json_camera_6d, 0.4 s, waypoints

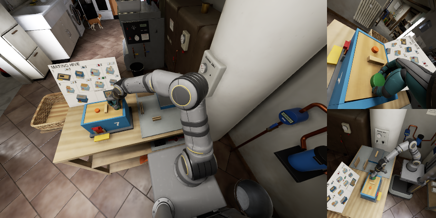R -280 -15 669, -1 58 81, -91 -33 23, 31, tips 10 16 104, 18 60 105, 3 61 105. Base. Camera 695, 0 -58 -81
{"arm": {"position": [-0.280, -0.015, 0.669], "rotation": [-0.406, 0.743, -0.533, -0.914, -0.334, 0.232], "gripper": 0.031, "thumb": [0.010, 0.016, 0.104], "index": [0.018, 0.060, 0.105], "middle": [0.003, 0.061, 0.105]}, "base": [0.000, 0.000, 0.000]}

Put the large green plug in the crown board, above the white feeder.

{"arm": {"position": [-0.280, -0.014, 0.671], "rotation": [-0.414, 0.739, -0.531, -0.910, -0.339, 0.238], "gripper": 0.019, "thumb": [0.010, 0.016, 0.104], "index": [0.018, 0.060, 0.105], "middle": [0.003, 0.062, 0.105]}, "base": [0.000, 0.000, 0.000]}
